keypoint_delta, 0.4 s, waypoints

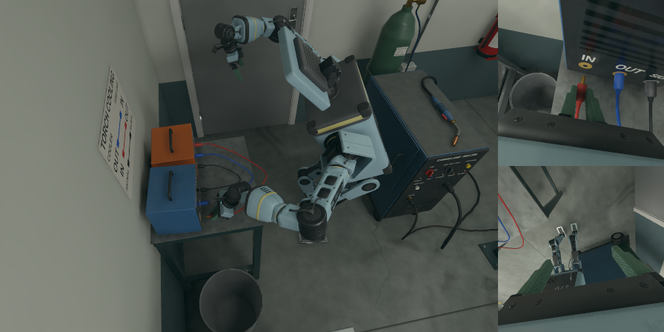R -48 918 1264, 30 95 -2, 3 1 100, 110. L -160 1172 612, -57 82 -7, -12 0 99, 17. Base. Camera 2049, -1 80 60, 100 1 0

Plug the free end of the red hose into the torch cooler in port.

R502500500498500500498500500 L491497498508503485504503519 B500500500
